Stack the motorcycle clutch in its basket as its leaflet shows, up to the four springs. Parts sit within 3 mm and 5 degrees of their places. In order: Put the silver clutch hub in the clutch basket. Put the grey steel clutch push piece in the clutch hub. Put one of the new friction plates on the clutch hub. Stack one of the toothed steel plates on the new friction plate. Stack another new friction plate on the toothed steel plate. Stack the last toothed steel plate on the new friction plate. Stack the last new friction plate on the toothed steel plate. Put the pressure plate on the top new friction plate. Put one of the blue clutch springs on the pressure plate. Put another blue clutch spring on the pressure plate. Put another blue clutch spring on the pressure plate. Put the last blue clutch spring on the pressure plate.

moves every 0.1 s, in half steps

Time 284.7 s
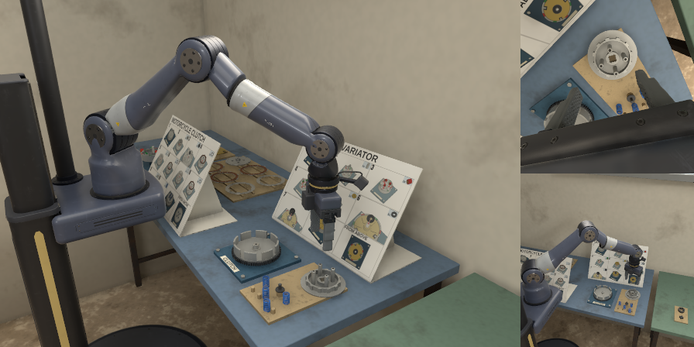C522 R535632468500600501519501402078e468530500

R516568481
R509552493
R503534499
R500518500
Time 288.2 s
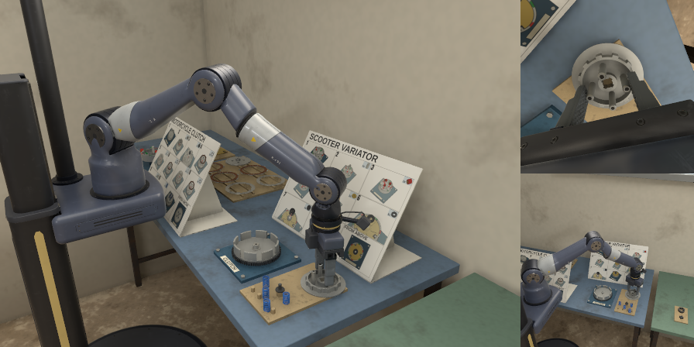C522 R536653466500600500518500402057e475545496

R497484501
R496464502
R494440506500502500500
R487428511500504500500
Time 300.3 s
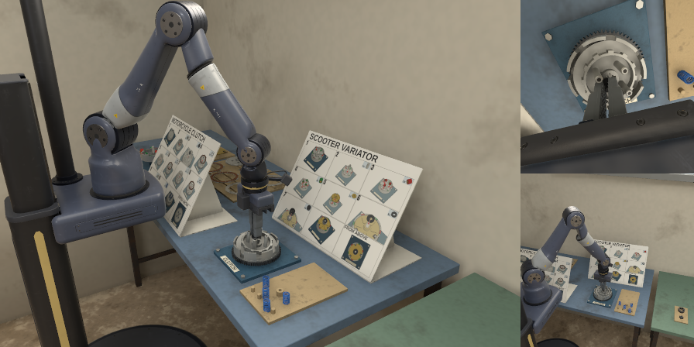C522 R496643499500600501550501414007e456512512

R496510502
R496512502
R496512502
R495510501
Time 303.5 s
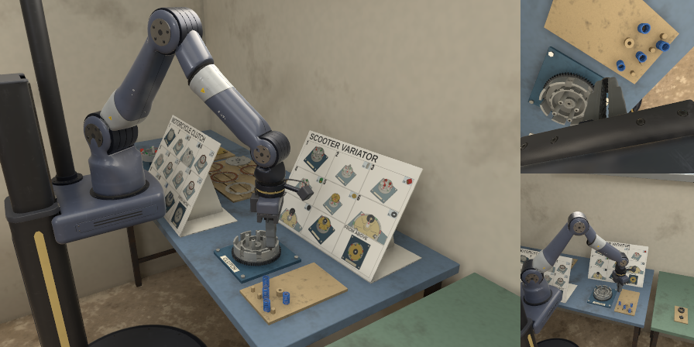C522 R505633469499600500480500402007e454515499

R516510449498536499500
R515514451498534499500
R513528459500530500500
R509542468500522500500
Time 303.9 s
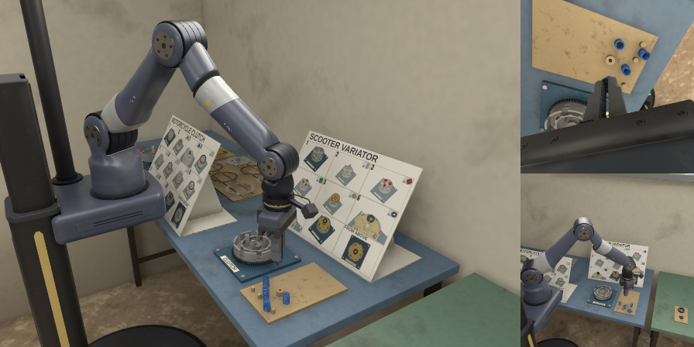C522 R509637459499600500456500410007e458522493

R506548482498514499500
R501546494
R499538502
R499524502
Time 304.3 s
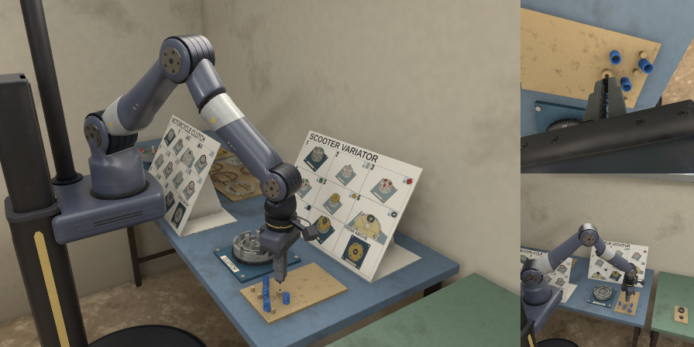C522 R510648456499600500450499413007e462529490

R499512502
R497506501
R497504501
hold
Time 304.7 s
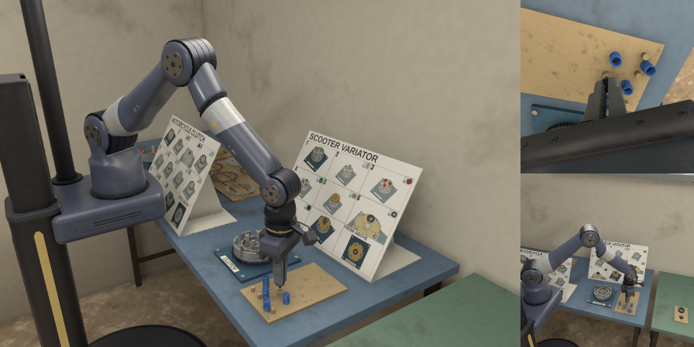C522 R510650456499600500450499413007e462530489

hold
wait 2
R499502502
R501506503
R501510503
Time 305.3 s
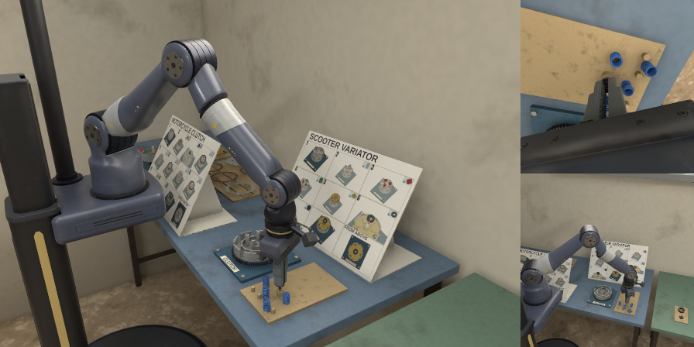C522 R510651456499600500450499413007e462531489

R499510502
R499508502
R499508502
R499508502
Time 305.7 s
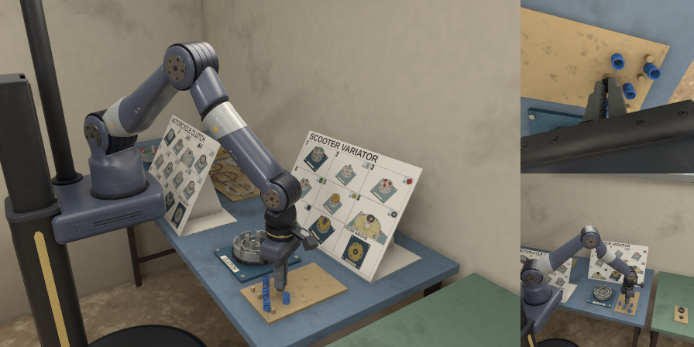C522 R510653456499600500450499413007e463532489

R497508501
hold
hold
hold
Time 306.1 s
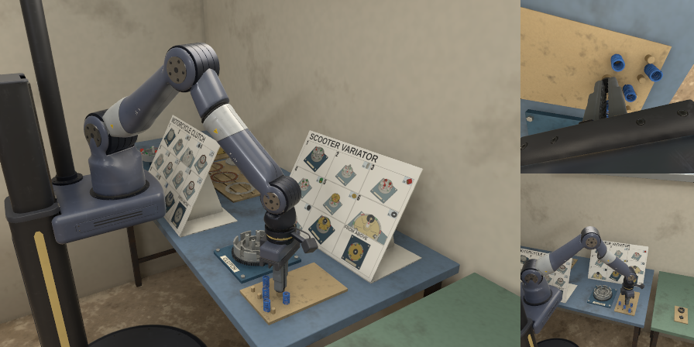C522 R510654456499600500450499413007e463533488

R500500500500500500510
R500500500500500500509
hold
R499498502
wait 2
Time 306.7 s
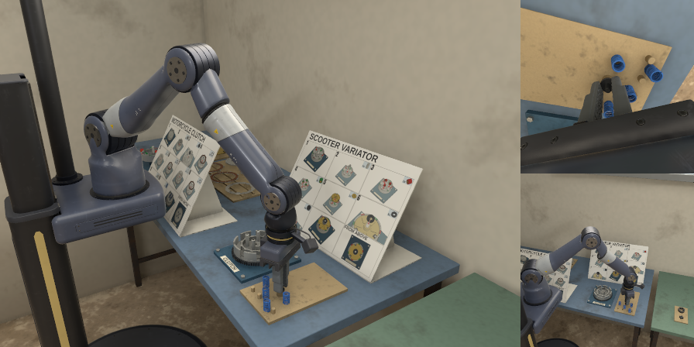C522 R510654456499600500450499413016e463533488

R499498502500500500484
hold
hold
hold
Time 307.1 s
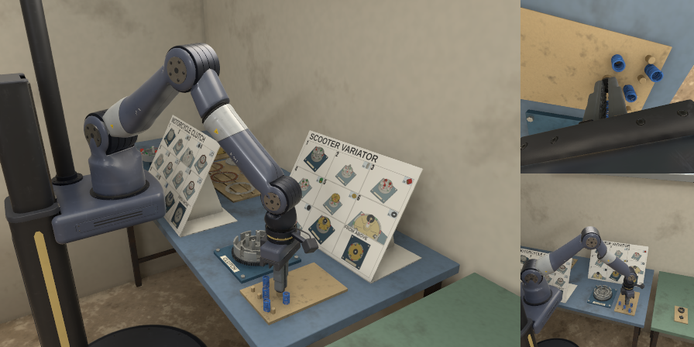C522 R510654456499600500450499413007e463533488

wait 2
R497484501
R497464501
R498438503500498500500
R497422510500494500500
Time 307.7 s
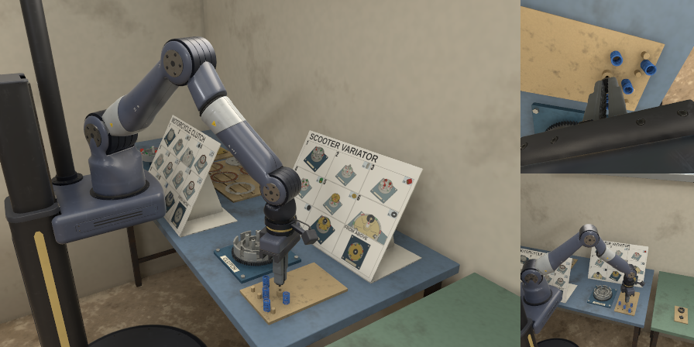C522 R510647457499600500451499413007e461528490

R491430527500482500500
R484452544502470501500
R481474552502464501500
R482486554500462500500
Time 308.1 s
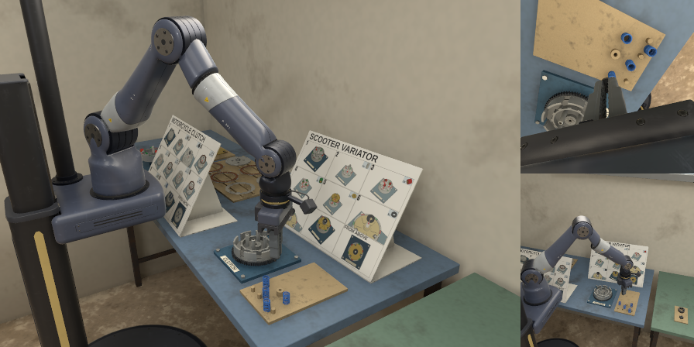C522 R507636465499600500469500405007e456518497

R482492554500464500500
R482492554502464501500
R480492553502462501500
R480492553500462500500
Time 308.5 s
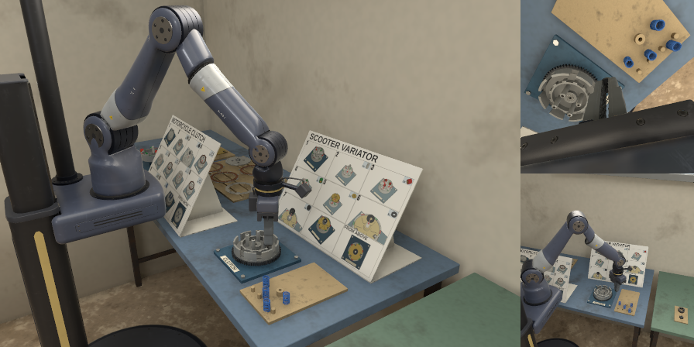C522 R503634477499600500497500400007e454513503

R480492553500462500500
R482494554502462501500
R483494553502464501500
R480494553500464500500
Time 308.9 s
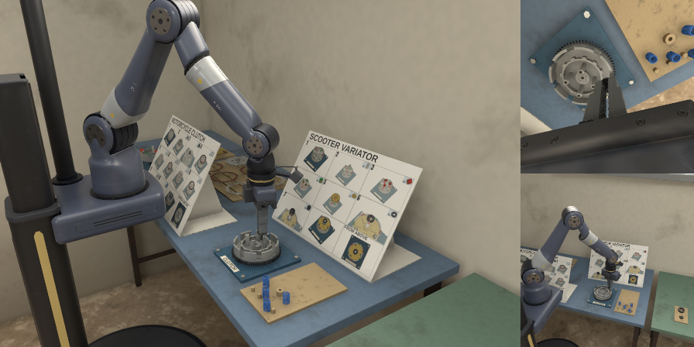C522 R499633488499600500525500403007e452509509

R480494553501464498500
R482500550500466500500
R488524537502474501500
R492544521502484501500
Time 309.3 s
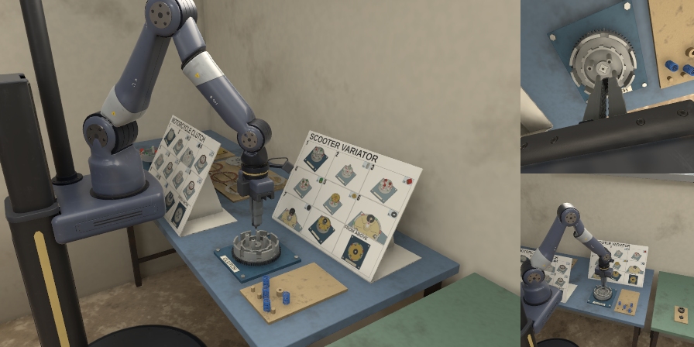C522 R496635498499600500548500412007e451507514

R495544509
R499528502
R500516500
R500510500
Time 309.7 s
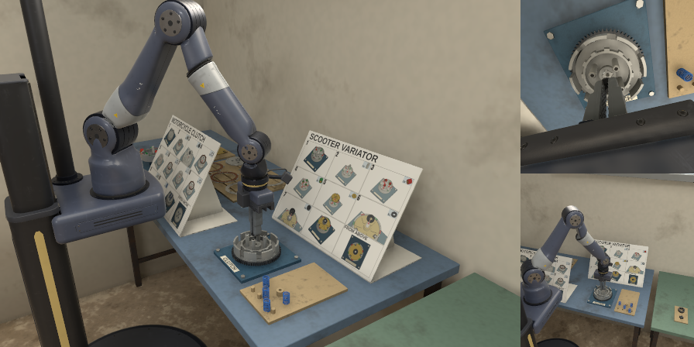C522 R495642499499600500550501413007e455511513

hold
hold
R498500499
hold
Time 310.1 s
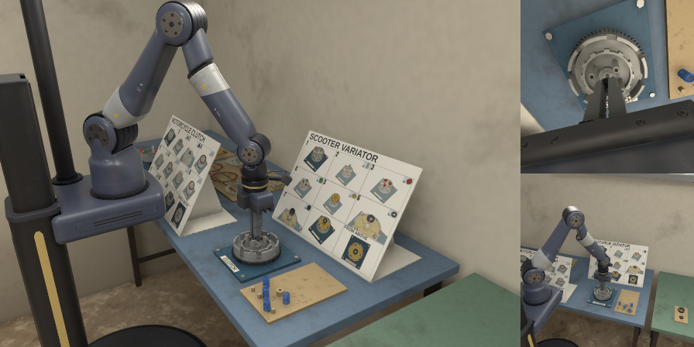C522 R495643499499600500550501413007e456511513

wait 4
R500500500
hold
hold
hold
R500502500
R500506500498500499500
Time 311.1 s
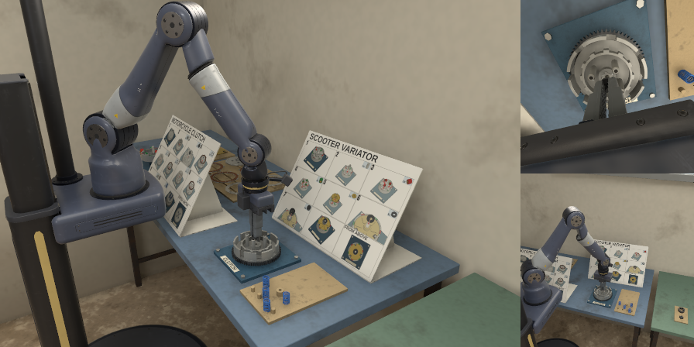C522 R496643499499600500550500413007e456512513

R497508501
R497510501
R499512502499498497500
R499512502
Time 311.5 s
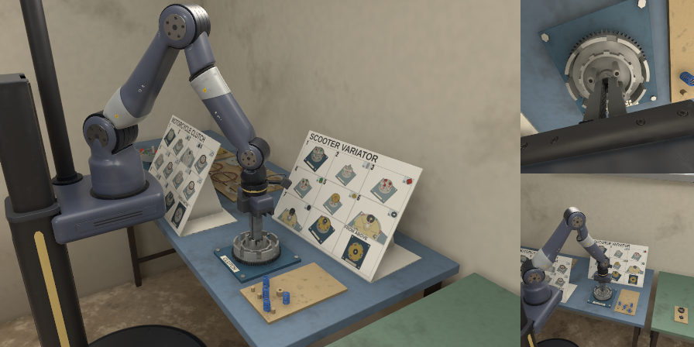C522 R496646499500600499551499414007e458513512

R497510501500500500500
R498510499
R497512501
R497510501
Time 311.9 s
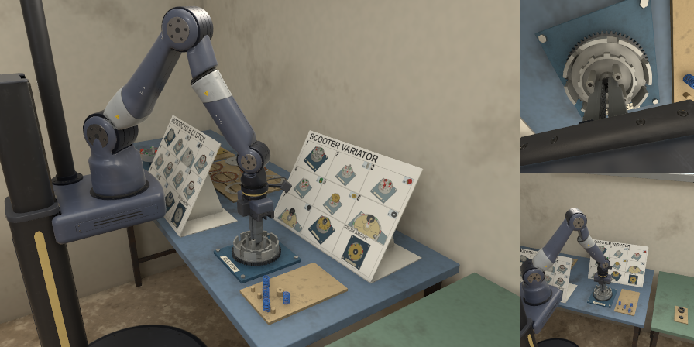C522 R496648499500600499550499414007e459514512

R497506501
hold
hold
hold
R498500499500500500510
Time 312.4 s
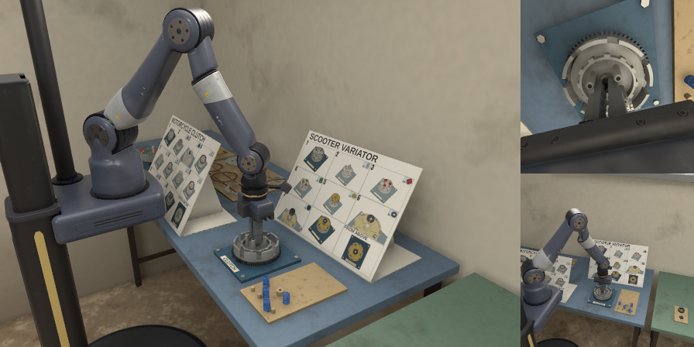C522 R496649499500600499550499414007e460515512

R498500499500500500509
hold
hold
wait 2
R499484502
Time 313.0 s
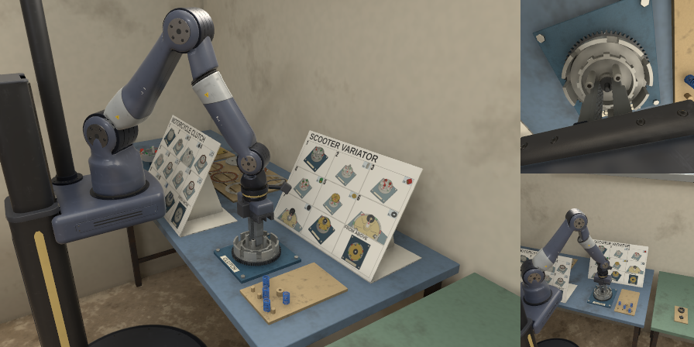C522 R496649499500600499550499414016e460515512

R499468502
R500448507
R503436518
R510446546
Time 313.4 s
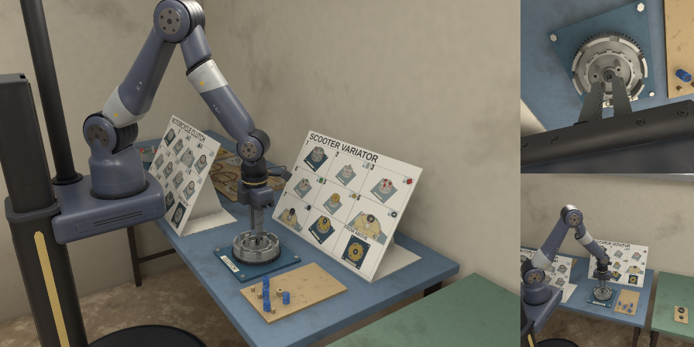C522 R496639501500600499550499414016e453508515

R516468572500500500530
R521482591
R524488598
R526490601
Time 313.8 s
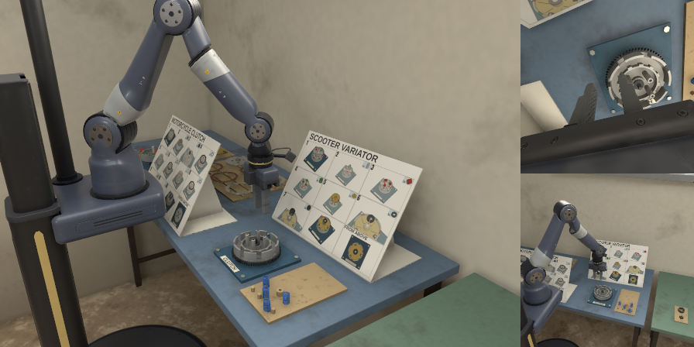C522 R500634519500600499550499414037e452506526

R523490602502500501500
R521490603
R518492603
R513496603
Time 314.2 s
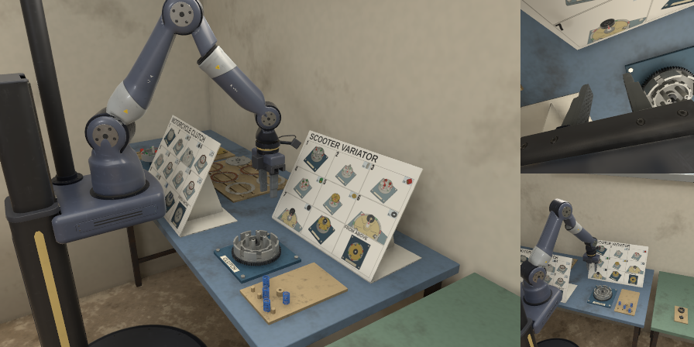C522 R505632542500600499550499414046e454507538

R508498605
R504500604
R500502607501498498500
R495504604
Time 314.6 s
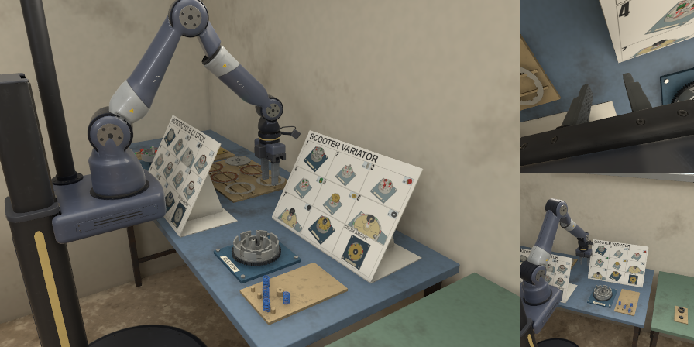C522 R506632565500600499551499414046e454509550

R490506603
R487508601
R484510602
R482510601
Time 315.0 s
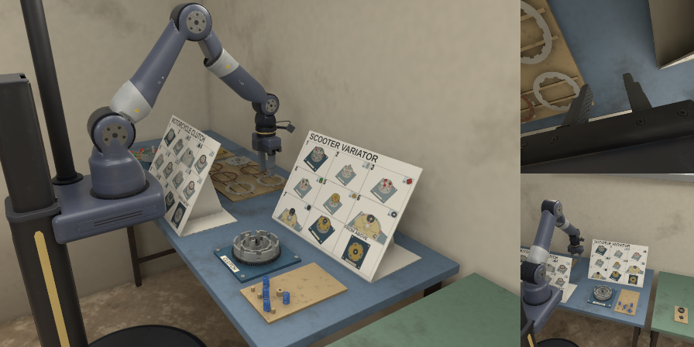C522 R504634588500600499551499414046e454513562

R481510603
R481510603502498501500
R481510603
R482510601
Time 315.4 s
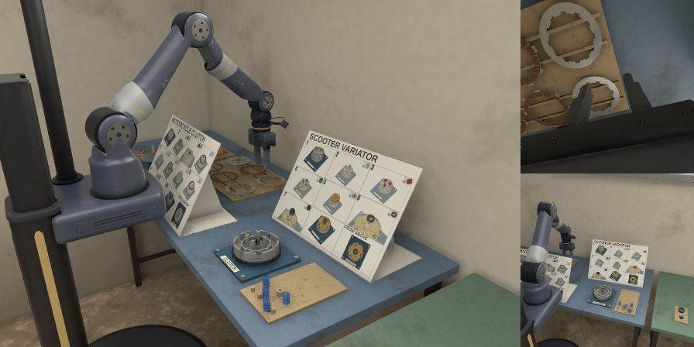C522 R500636611500600499552499414046e452519574

R482510601503500499500
R481510600
R481510600
R482510601
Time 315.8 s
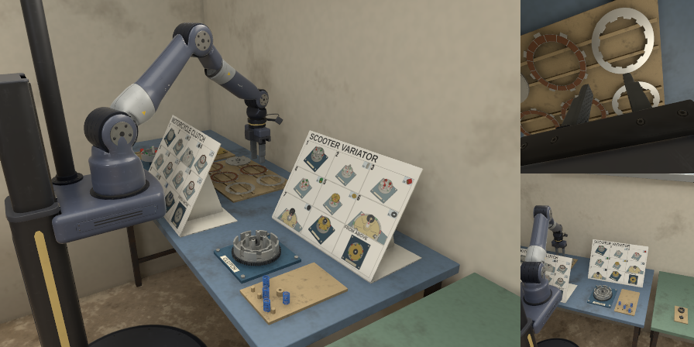C522 R496639633500600499552500414046e450527586

R483512597
R485522581
R488534563
R493536535
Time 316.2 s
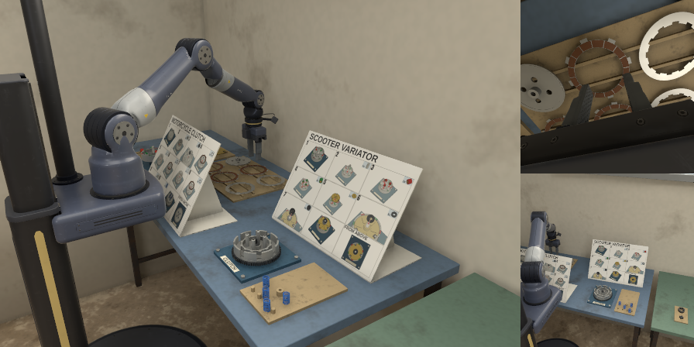C522 R493644652500600499552500414046e449539597

R497528512
R499516502
R498506499
R499502497
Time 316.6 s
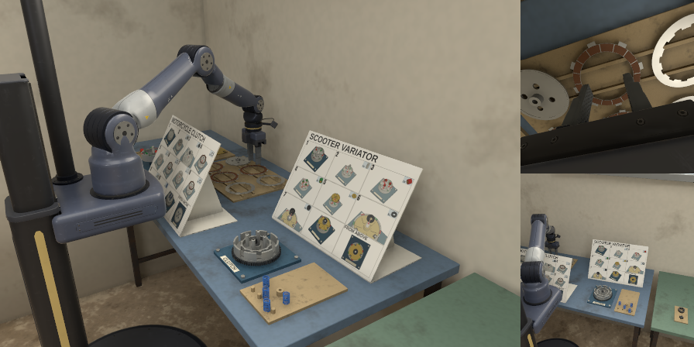C522 R492648654500600500552500415046e449542599

hold
hold
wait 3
R499498495
hold
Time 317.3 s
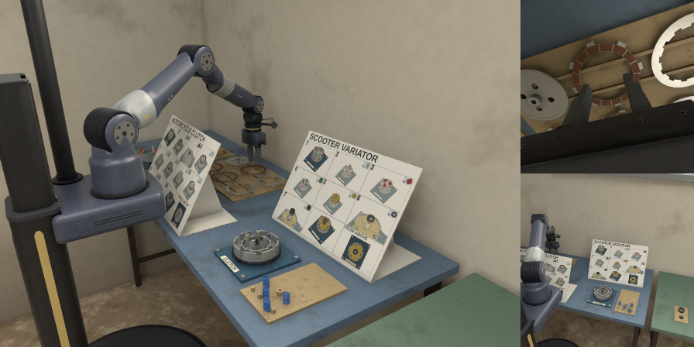C522 R492648653500600500552500415046e450542598

hold
hold
R498508499
R496518500
R496528500502498501500
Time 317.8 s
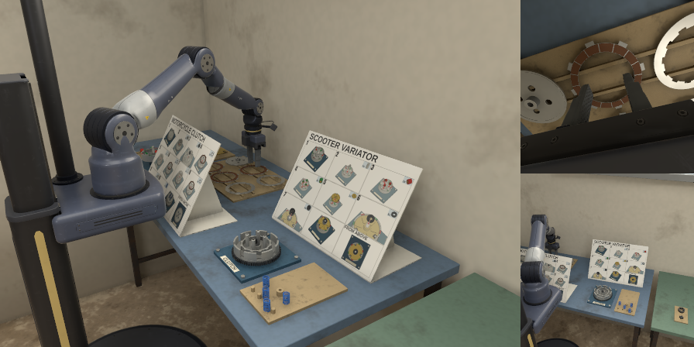C522 R492651654500600500552500415046e450544599

R496530500
R497524498
R498516499
R501506498
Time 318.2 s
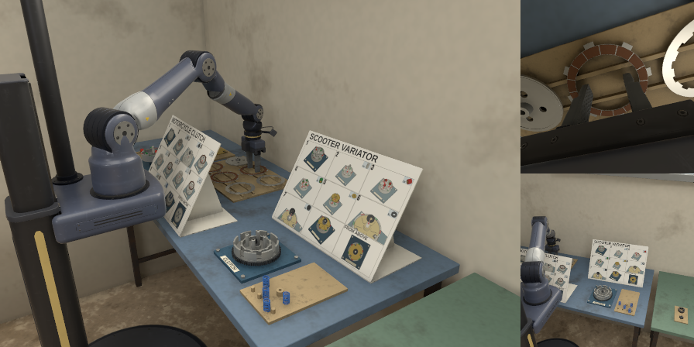C522 R492657654499600500553501415046e451547600

R499502497501500498523
R499500497
hold
hold
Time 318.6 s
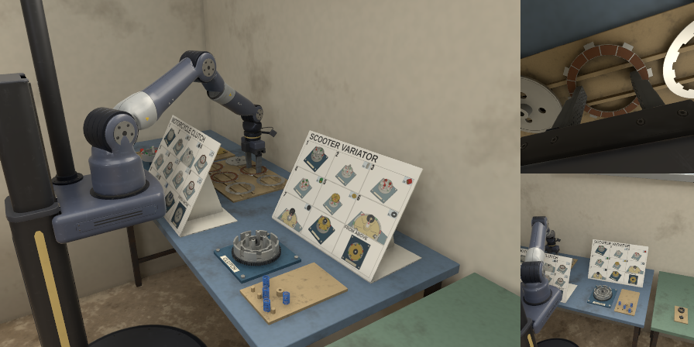C522 R492657654500600501553501415065e451547600

hold
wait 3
R499484497
R500466496
R500442488
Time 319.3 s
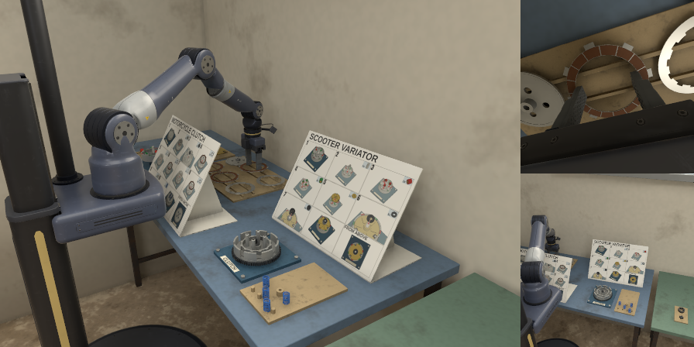C522 R492652653500600501553501415065e450545599

R501428475
R505426452500498500500
R506436427499496502500
R508450407499494502500
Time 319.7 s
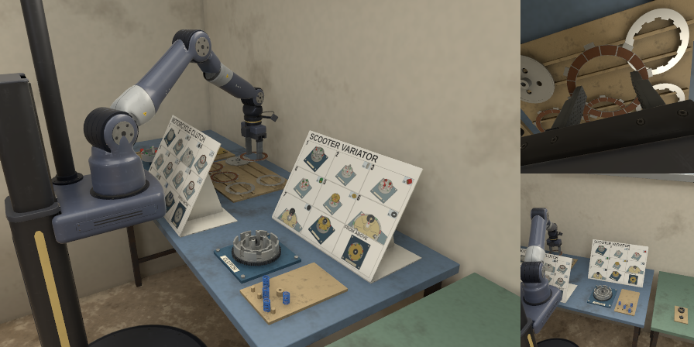C522 R493638641500600501554501416065e448531591

R511466399500494500500
R510472397500496500500
R510470397500496500500
R510470397500494500500
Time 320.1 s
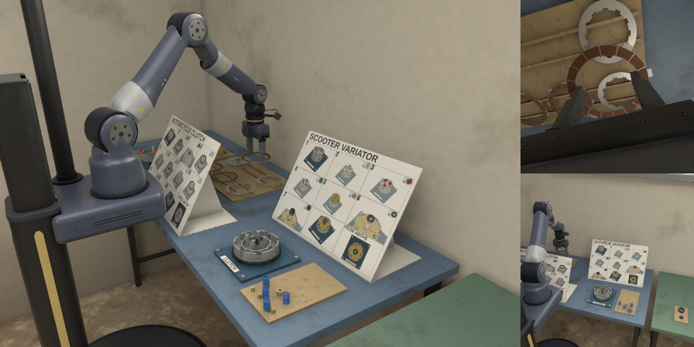C522 R495632619500600501558501418065e448518578

R510472397498494499500
R508472396498494499500
R509472398499494502500
R510472397499496502500
